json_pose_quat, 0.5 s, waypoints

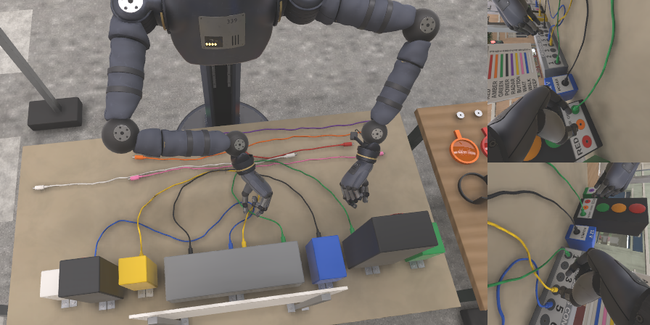R 544 44 102, 68 -33 -66, 36 93 -10, 11, tips 15 28 124, 15 65 125, 7 43 74, -10 40 66, -22 39 59. L 548 376 96, 69 32 -65, -35 93 9, 11, tips 15 -29 124, 15 -65 125, 7 -44 74, -10 -40 66, -22 -39 59. Base. Camera 867 -47 1274, -38 6 -92, 11 99 2
{"right": {"position": [0.544, 0.044, 0.102], "rotation": [0.395, 0.146, 0.899, -0.120], "gripper": 0.011, "thumb": [0.015, 0.028, 0.124], "index": [0.015, 0.065, 0.125], "middle": [0.007, 0.043, 0.074], "ring": [-0.010, 0.040, 0.066], "little": [-0.022, 0.039, 0.059]}, "left": {"position": [0.548, 0.376, 0.096], "rotation": [0.406, -0.142, 0.896, 0.114], "gripper": 0.011, "thumb": [0.015, -0.029, 0.124], "index": [0.015, -0.065, 0.125], "middle": [0.007, -0.044, 0.074], "ring": [-0.010, -0.040, 0.066], "little": [-0.022, -0.039, 0.059]}, "base": [0.000, 0.000, 0.000]}

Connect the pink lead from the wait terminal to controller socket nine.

{"right": {"position": [0.458, -0.127, 0.108], "rotation": [0.369, 0.350, 0.838, -0.198], "gripper": 0.012, "thumb": [0.015, 0.028, 0.125], "index": [0.014, 0.065, 0.125], "little": [-0.021, 0.039, 0.059]}, "left": {"position": [0.449, 0.442, 0.106], "rotation": [0.391, -0.383, 0.817, 0.182], "thumb": [0.014, -0.028, 0.124], "little": [-0.021, -0.039, 0.058]}}
